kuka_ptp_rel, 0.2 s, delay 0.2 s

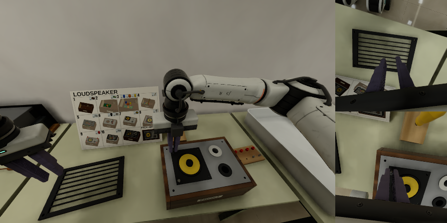R joints 90 30 -83 112 -87 96 85, 386 -83 931, 0 0 -100, -4 -100 0, 8. L joints 115 70 -106 124 -79 91 -108, 360 299 950, 0 0 -100, -33 95 0, 24. Torso joints 328. Base. Camera 154 -16 1308, 76 -15 -63, -19 -98 0

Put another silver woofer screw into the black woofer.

R: PTP_REL {A1 -0.23, A2 0.00, A3 -0.17, A4 0.05, A5 -0.28, A6 -0.19, A7 0.01}
R: GRIP(0.0)
